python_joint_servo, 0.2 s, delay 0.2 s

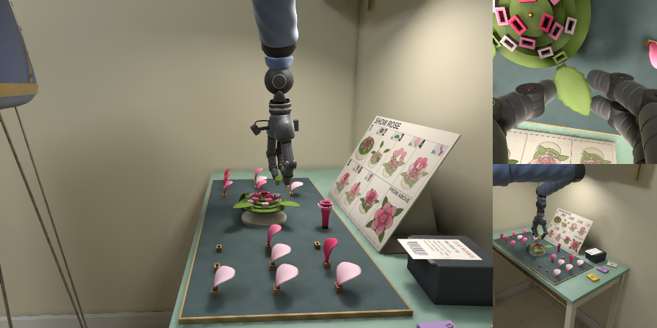R joints 93 24 -119 93 -57 -2 72, 805 -68 920, 8 8 -99, 6 99 8, 32, tips 0 -30 176, 15 22 178, -15 28 178. Torso joints 865. Base. Camera 435 -926 1174, 28 93 -23, 96 -30 -2
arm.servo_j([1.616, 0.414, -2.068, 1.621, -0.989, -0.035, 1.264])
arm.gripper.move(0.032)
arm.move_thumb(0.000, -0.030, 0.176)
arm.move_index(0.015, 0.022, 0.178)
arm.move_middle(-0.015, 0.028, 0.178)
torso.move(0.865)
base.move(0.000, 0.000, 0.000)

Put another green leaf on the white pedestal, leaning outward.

arm.servo_j([1.593, 0.418, -2.072, 1.609, -0.967, -0.043, 1.233])
arm.gripper.move(0.017)
arm.move_thumb(0.000, -0.023, 0.174)
arm.move_index(0.015, 0.015, 0.176)
arm.move_middle(-0.015, 0.021, 0.177)
